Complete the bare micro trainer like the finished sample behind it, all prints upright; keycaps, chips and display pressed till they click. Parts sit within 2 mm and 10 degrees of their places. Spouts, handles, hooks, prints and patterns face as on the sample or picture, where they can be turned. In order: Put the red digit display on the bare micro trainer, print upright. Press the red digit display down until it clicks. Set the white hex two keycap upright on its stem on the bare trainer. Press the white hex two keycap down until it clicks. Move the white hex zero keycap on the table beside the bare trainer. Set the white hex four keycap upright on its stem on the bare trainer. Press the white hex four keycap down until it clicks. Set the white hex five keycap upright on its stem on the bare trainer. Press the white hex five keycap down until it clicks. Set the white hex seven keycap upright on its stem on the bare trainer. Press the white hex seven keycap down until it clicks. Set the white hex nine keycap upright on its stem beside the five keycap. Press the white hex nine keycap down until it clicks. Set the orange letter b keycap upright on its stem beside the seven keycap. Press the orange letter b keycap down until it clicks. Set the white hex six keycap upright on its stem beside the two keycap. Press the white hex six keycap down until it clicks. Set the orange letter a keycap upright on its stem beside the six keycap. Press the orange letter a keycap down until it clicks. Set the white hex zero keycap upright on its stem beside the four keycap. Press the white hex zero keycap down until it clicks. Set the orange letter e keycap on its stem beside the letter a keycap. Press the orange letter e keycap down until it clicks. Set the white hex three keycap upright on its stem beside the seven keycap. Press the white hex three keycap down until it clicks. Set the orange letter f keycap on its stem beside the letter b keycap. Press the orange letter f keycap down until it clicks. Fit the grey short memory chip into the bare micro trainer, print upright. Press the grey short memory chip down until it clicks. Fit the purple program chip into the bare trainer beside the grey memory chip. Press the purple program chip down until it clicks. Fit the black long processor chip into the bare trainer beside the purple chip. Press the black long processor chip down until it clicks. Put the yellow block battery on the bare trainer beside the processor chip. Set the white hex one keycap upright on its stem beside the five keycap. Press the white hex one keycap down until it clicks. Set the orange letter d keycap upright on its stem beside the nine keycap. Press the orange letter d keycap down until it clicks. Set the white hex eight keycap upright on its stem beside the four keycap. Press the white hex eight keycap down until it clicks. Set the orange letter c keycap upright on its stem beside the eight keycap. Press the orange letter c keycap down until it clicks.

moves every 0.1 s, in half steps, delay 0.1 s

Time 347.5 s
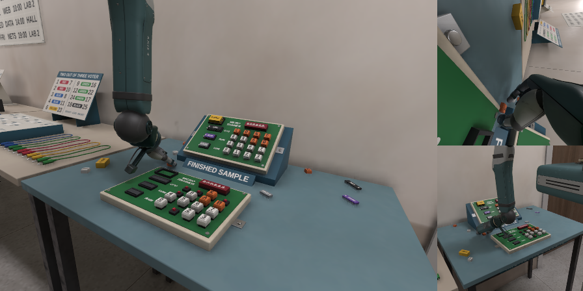C517 R462566412557567547437500577019t515523624i515571626m506544574e452439367

hold
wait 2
Rt500505500i500494500
hold
Ri500494500
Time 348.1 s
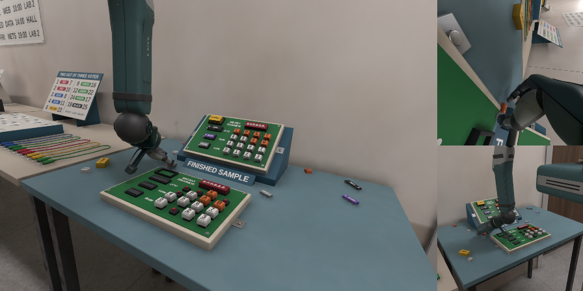C517 R462566412557567547437500577018t515524624i515570626m506544574e452440367

Rt500504500i500494500
Rt500504500i500494500
Rt500504500i500494500
Rt500501500
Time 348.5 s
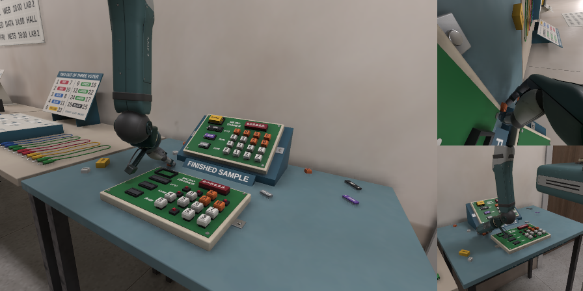C517 R462566412557567547437500577009t515529624i516562626m506544574e452440367

Ri500498499m500500499
hold
R499500502m500500498
R494500504500498500500
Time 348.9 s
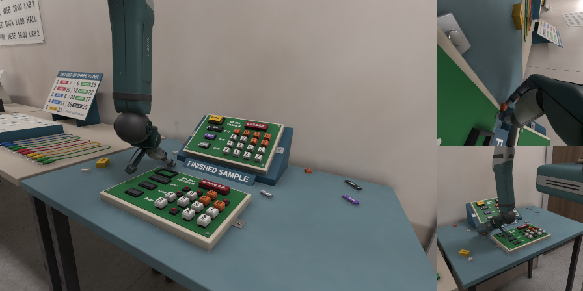C517 R462566412557567547437500577008t515529625i516560626m506544574e452440367

R487500509
R479500516500496500500
R474500521500494500500
R475500519500494500500
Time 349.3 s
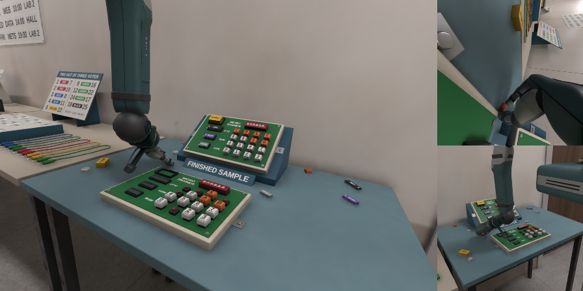C517 R459566414556567548435500576008t515529625i516560625m506544573e450440367

R482500514499496502500
R491500509492504507500
R497498505485512517500
R502496505476526533500
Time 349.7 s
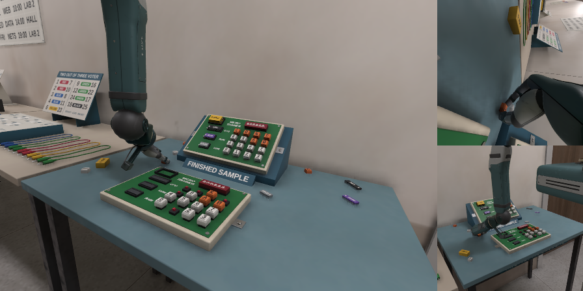C517 R456566417554569548434500575008t515529625i516560625m506544573e448439367

R505494509469540547500
R508494511469560560500
R511496510472576568500
R513498506481586573500
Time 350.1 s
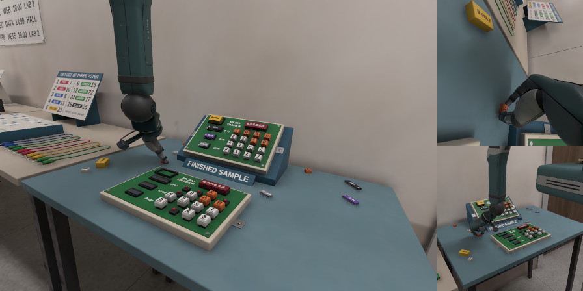C517 R456566417539590520457499590008t515529625i516560625m506544573e450431367

R512498503492592572500
R512502499505594569500
R512504494516592568500
R511506490528588567500
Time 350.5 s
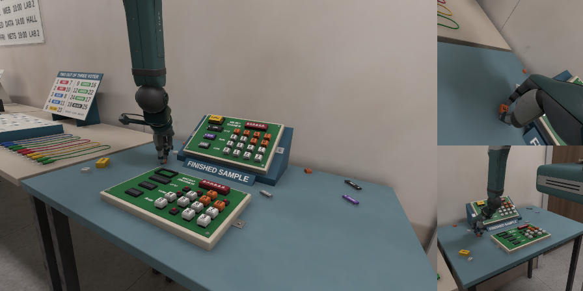C517 R456566418495600502519499598008t515529625i516560625m506544573e455428366

R509506486538582565500
R506508487545566559500
R504508487546550548500
R503506490539534534500
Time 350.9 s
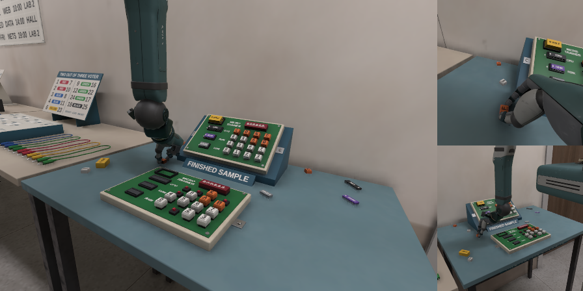C517 R457566417462585537570500572008t515529625i516560625m506544573e458436366

R503506493529520523500
R502504496516510512500
hold
hold
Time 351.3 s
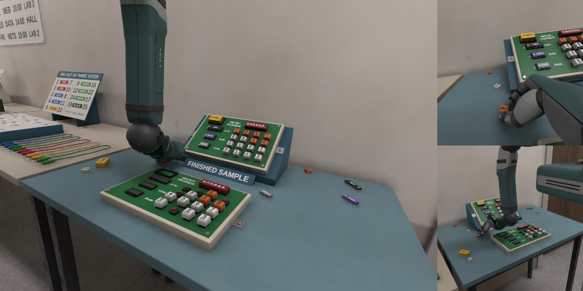C517 R457567416456567560581501559008t515529625i516560625m506544573e458445366

R499498502495496493500t500501500
R499498502486490487500i500499500
R497496505476482480500t500499500i500501500
R497494507467474471500t500497500i500504500
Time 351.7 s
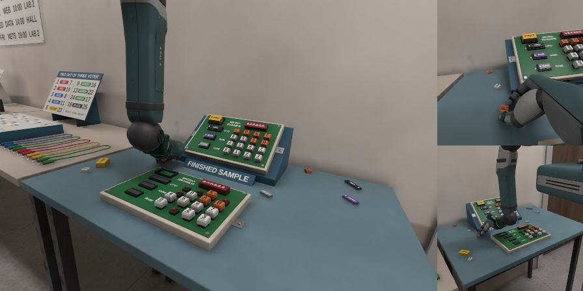C517 R457567416457571556579500561009t515528625i516560625m506544573e458443366

R495492511462458460500t500494500i500506500
R495492511459444452500t499494500i499510500m500500501
R492492512461430443500t499497500i499507500
R490494511468420438500
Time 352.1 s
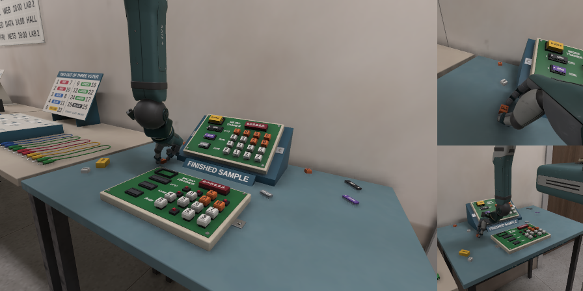C517 R456566417468591525560499580016t516524625i516566625m506544573e457433366

R488496507479414437500i500501500
R488498503489412435500t500501500
R487500498501412434500m500500501
R487502496510414434500
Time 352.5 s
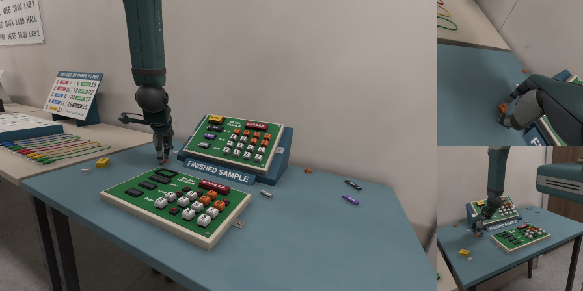C517 R456566418500600501512499599019t515523625i515570625m506544574e454428366

R486504491519422433500
R489506490526432437500
R491506491529446445500
R493508492528460456500
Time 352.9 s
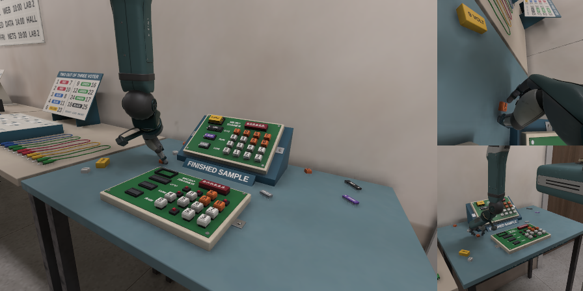C517 R455566417543587526450499587018t515524625i515570625m506544574e449431367

R496506494524476469500
R498504495518486480500
hold
R501502498502498496500
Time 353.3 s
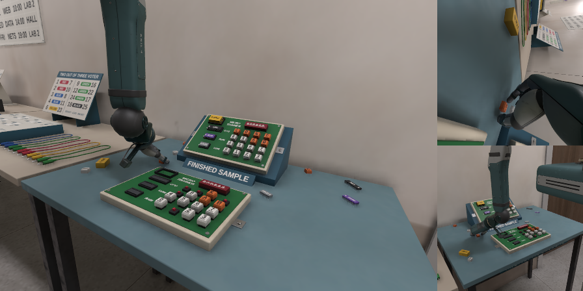C517 R454566417554570547434500575018t515524625i515570625m506544574e447439367

hold
R500500500500500500500
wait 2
R497500501t500506500i500495500
R496500500
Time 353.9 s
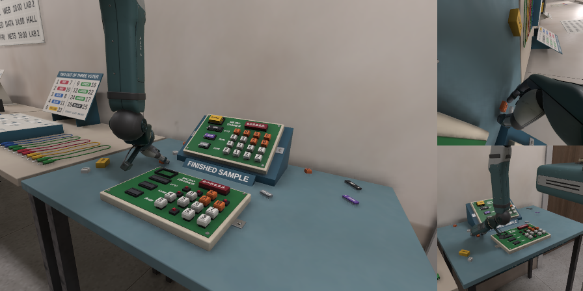C517 R454566417555567550432500574018t515524625i515570625m506544574e447440367

R496500500500498500500t500506500i500495500
Rt500505500i500494500
Rt500505500i500495500
R500500500499502502500t499505500i500494500
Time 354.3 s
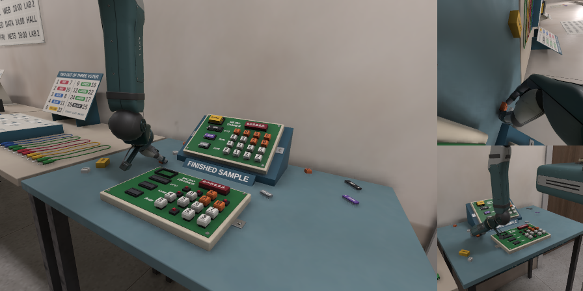C517 R454566417554567551432500573010t516530625i515565626m506544574e447440367

R502498501494506508500t500502499i500498499
R503498504485514517500m500500499
R504496506475528534500
R505494509467544551500m500499498
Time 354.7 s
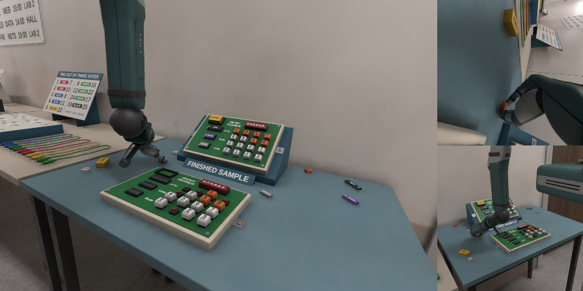C517 R454566417553570547434500575006t515532625i515562626m506544574e447438367

R508494511467564564500
R511496510471578570500
R512498508480580566500
R509498504489572555500
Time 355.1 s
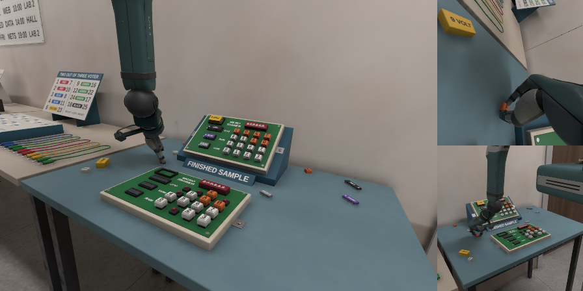C517 R454566418527596510472498596006t515532624i515562625m506543573e451429367

R507500499496554540500
R505500498501536525500
R503502499503518512500
hold
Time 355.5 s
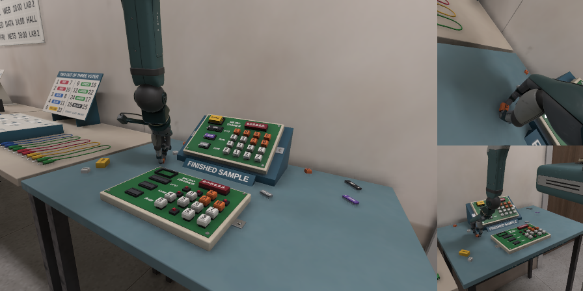C517 R455566418499600500512500599006t515532624i515562625m506543573e453428366

hold
hold
R500500500498492495500t500501500i500499500
R497498501499484488500t499500500i500500501
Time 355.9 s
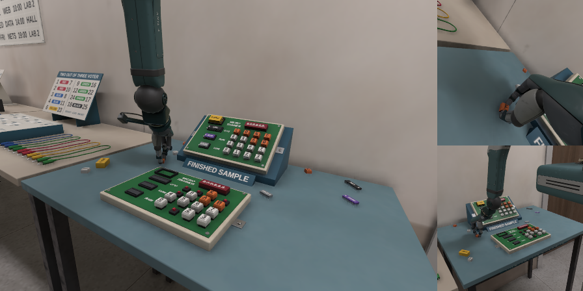C517 R455566418497600501515500599006t515532624i515562625m506543573e453428366

R495498502499472479500t500498500i500502500
R495500502499464475500t500496500i500505500
R496500500500466476500t500495500
R496500500501476483500m500500501
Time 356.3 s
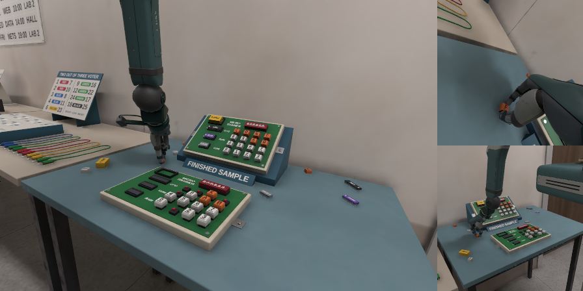C517 R455566418510600500497500600009t515530624i516563625m506543573e452428366

R498500499502488492500
Ri500501500
R500500500m500500501
R500500500500500500500
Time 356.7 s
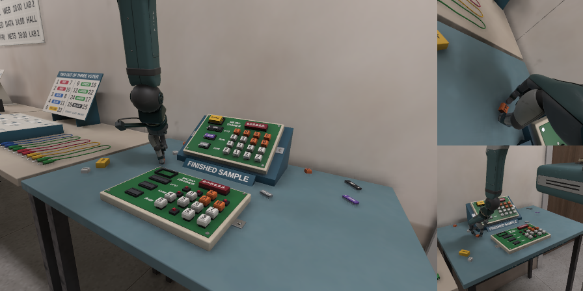C517 R454566418517598503486500599014t515526624i516567625m506543574e451428366

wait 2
R500498500500498500500t501506500i500495500
R500494500499496497500
Rt500505500i500495500
Rt500505500i500494500
Ri500495500
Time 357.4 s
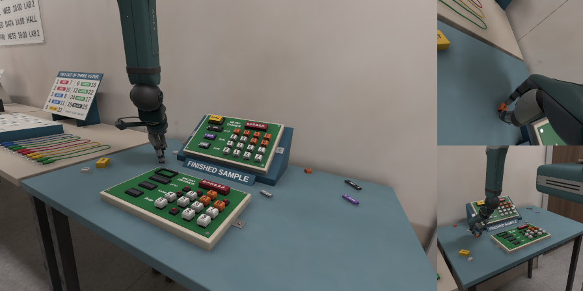C517 R454565418519598503484500599007t515531624i516563626m506543574e451427366

Rt500505500i501494500
Rt500501499i500498499
Rm500500499
hold
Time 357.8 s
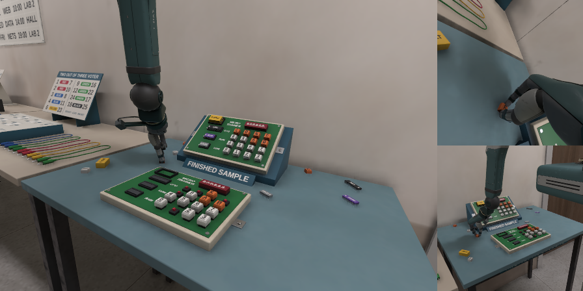C517 R454565418519598503484500599004t515533625i516560626m506543574e451427366

hold
hold
R500498500
R500496500
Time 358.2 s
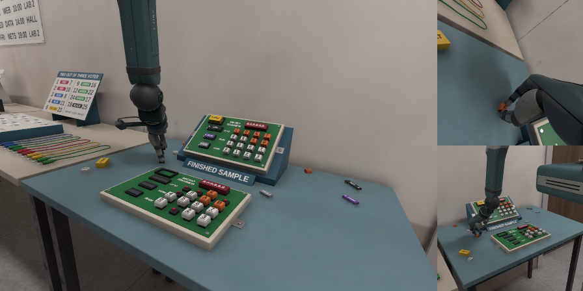C517 R454565418519598503484500599004t515532624i516560625m506543573e451427366

R501490498
R504470491500502500500
R513448482500504500500
R534438456500510500500
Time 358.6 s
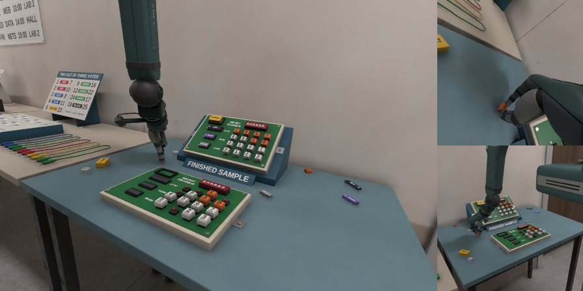C517 R455561417518598503485500599004t515532624i516560625m506543573e451425366

R554442428500516500500
R573464402499522502500
R584486389499526502500
R589500383499528502500
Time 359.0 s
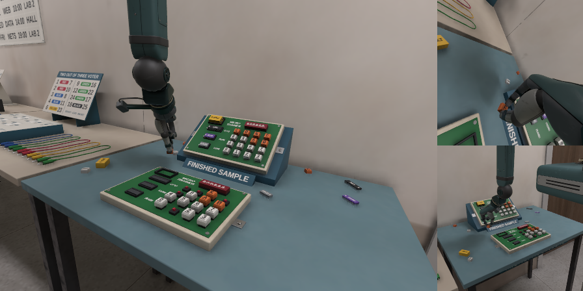C517 R466552401518598501496500600004t515532624i516560625m506543573e458412362

R592502382500532500500
R592500382499534502500
R593500380499536502500
R593500380500538500500
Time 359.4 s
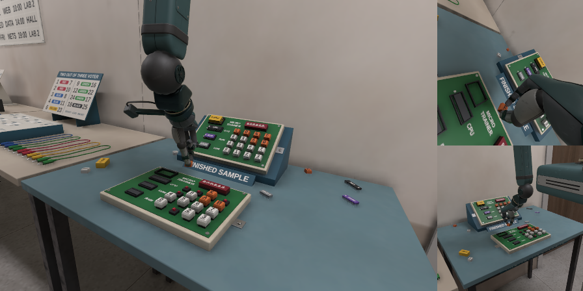C517 R483551378516599497519500598004t515532624i516560625m506543573e474411357

R592502382500540500500
R584502394499538502500
R570504409499534502500
R546516440500522500500i500499500m500500499
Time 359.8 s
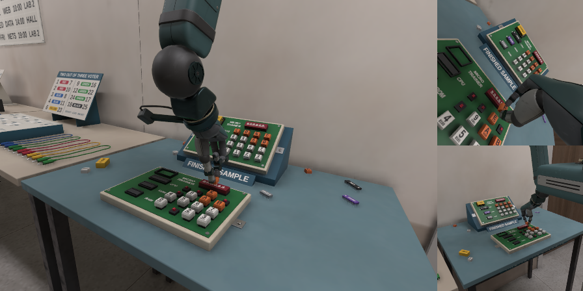C517 R500552356514599493545500589004t515532624i516560625m506543573e492412347

R526524468498512499500
R512520488
hold
hold
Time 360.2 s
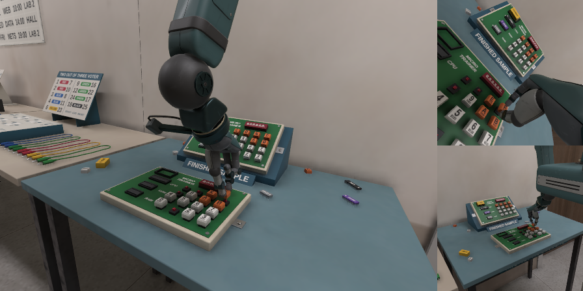C517 R504555350513599492552501586005t515532624i516560626m506543573e500416343

hold
hold
R502504501
R501506498
R501512498
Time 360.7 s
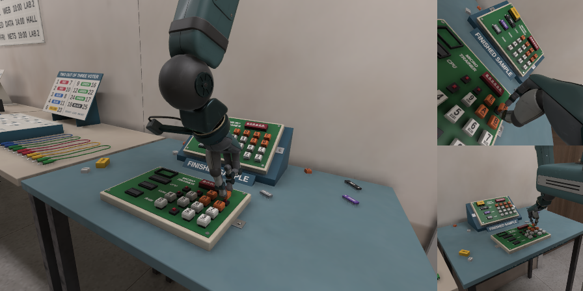C517 R505555350513599492552500586005t515532624i516560626m506543573e500417342

R500514500
hold
hold
hold
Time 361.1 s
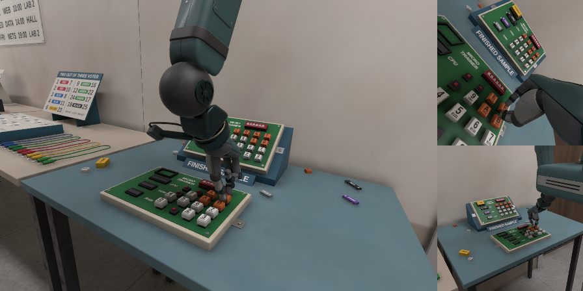C517 R505558350513599491552500586004t515532624i516560626m506543573e501419343

R498500499t500501500i500499500
Rt499500500i500499500
Rt500498500i500502500
Rt500495500i499504500
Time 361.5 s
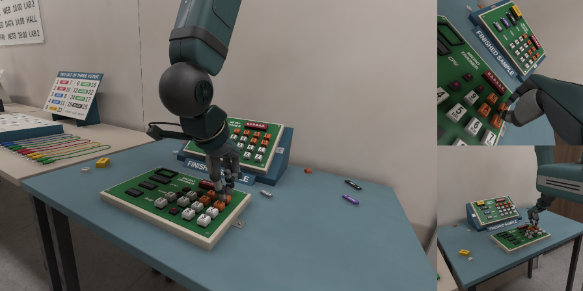C517 R505558350513599492552500586004t515532624i515560626m506543573e501419343

Rt500488500i499513499
Rt501485500i500512499m500500501
Rt500484501i500508500
Rt500483501i500502500
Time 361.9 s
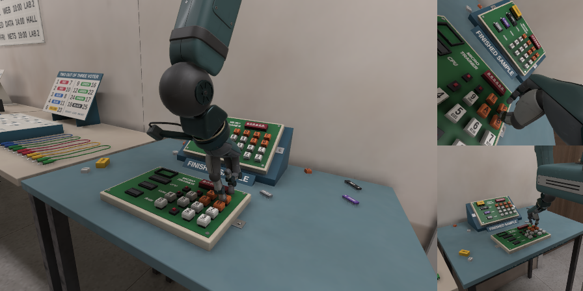C517 R505558350513599492552500586012t515529623i515570625m506543573e501419343

R497502496500500500500t500483501m500500501
Rt500482502
Rt500482502
R495502496t500481502
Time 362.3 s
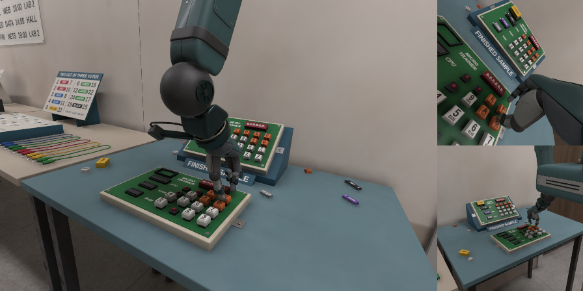C517 R505557350514599492552500586017t515526622i515572625m506543574e501419343

R495498496t500481502
R497492496t500480502
R495482493500506504500t500480501
R495472493506516512500t500498500
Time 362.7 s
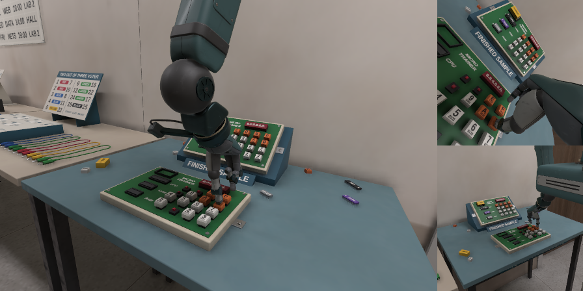C517 R505557350513599492552500586029t515514625i515572625m506543574e500418343

R492474489509534522500t500512500
R486486482515554534500t500515500
R484496479516558536500
R484500481513548528500
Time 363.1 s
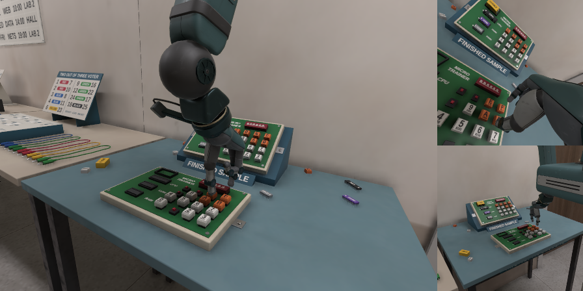C517 R502552348494600499573505568025t515518625i515572625m506543574e500412340

R493502488507530517500
R498500495
hold
R500500500
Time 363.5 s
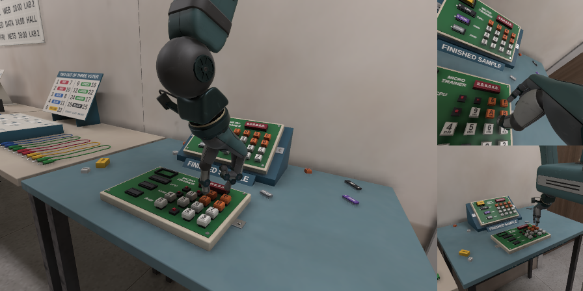C517 R500552346484599506583511554022t515521625i515572625m506543574e502412339

hold
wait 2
R499506502499500502500
R499514502
R499516502
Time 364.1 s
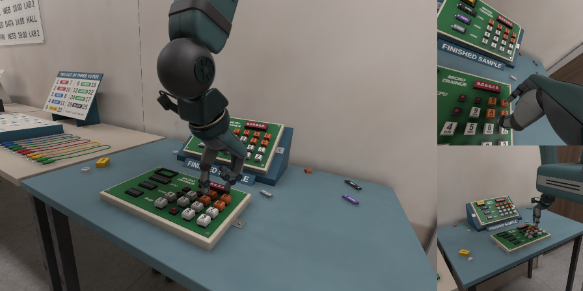C517 R500553346483598505583511554022t515521625i515572625m506543574e502412339

R500516500
R500518500
R500522500
R498522499
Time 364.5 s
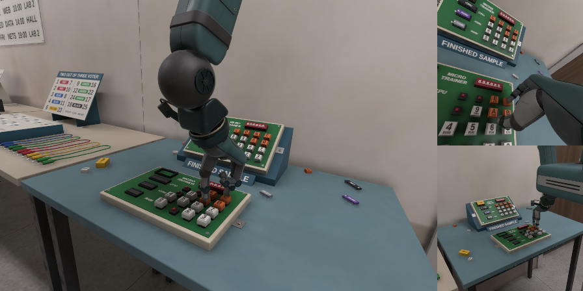C517 R500556346484598505583511554021t515521625i515571625m506543574e502416340

R496526498
R495526497
Ri500505502
Ri499506503
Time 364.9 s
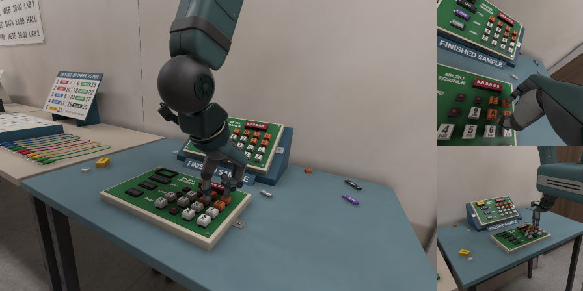C517 R501557347485599507583508554020t515521625i516568623m506543574e503418340

Ri499507503
Ri499508503
Ri499509503
R491522496i499510503
R493508497i498511503
R492494498i498512502
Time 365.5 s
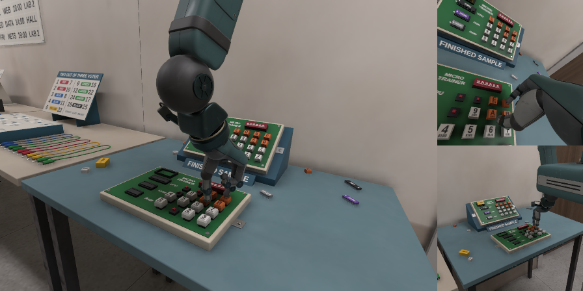C517 R501557347486599507584508554019t515521625i516567624m506543574e503418340

R496482500
R501476503
R511482510i500497499
R524492518i501493499
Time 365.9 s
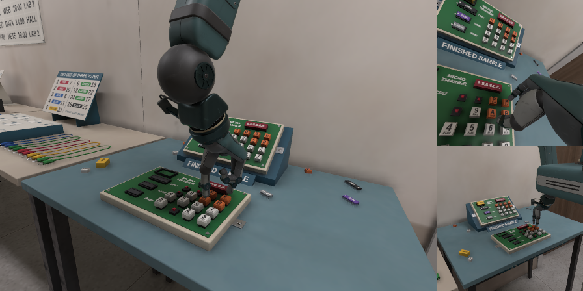C517 R500554346484598505583511554025t515521625i514579627m506543574e502413340

R526498519
R520500514500502500500
R510500507
hold
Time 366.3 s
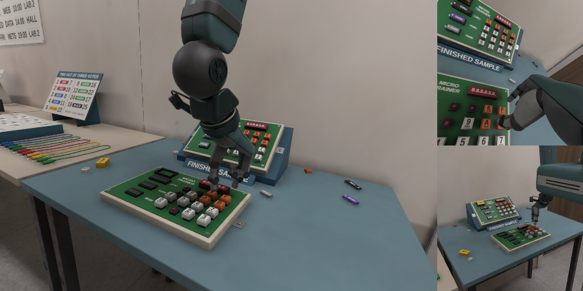C517 R504553349483598505583511554022t515521625i515573626m506543574e502411339

hold
R500500500
hold
Rt500497501i500504501
Rt499487501i499515501
Rt500475500i500526499
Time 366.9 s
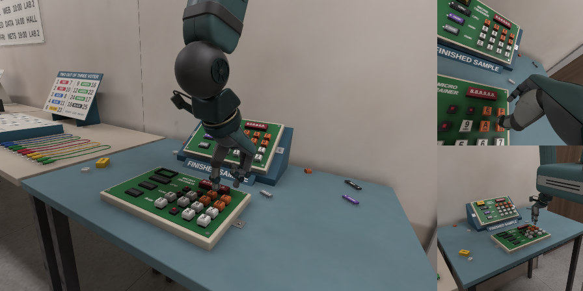C517 R505553350483598505584511554023t515521625i515573626m506543574e502411338

Rt500473498i500527497
Rt501478497i501519497
Rt500488498
hold
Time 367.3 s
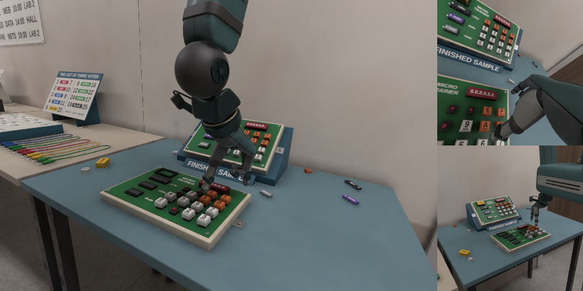C517 R505553350483598505584511554065t515493624i515603624m506543574e502411338

hold
R505488504t500510502i500495502
R513476511499496497500t500513502i499488502
R535482528494482488500t500514499
